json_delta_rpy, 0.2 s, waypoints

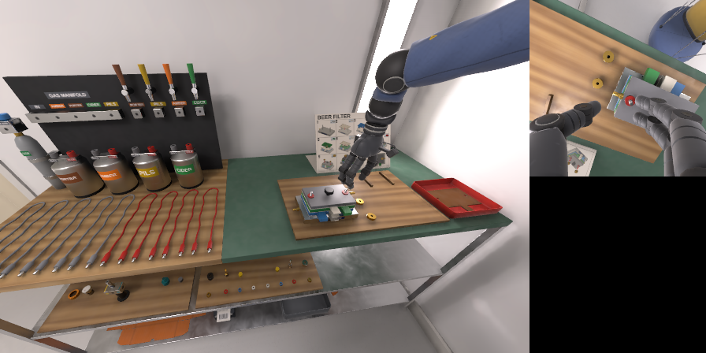R 741 -105 150, 0 1 -100, -74 67 1, 55, tips 0 -39 176, 15 38 178, -15 38 178. Base. Camera 139 26 541, 76 28 -59, 35 -94 0

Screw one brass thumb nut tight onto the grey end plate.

{"arm": {"position": {"x": 19.8, "y": -30.1, "z": -1.0}, "rotation": {"roll": -0.3, "pitch": -0.4, "yaw": 43.1}, "thumb": {"thumb_x": 0.0, "thumb_y": 0.4, "thumb_z": 0.0}, "index": {"index_x": 0.0, "index_y": 0.0, "index_z": -0.7}, "middle": {"middle_x": 0.0, "middle_y": -0.4, "middle_z": 0.0}}, "base": {"forward": -0.1, "left": 0.5, "turn_left": 0.0}}
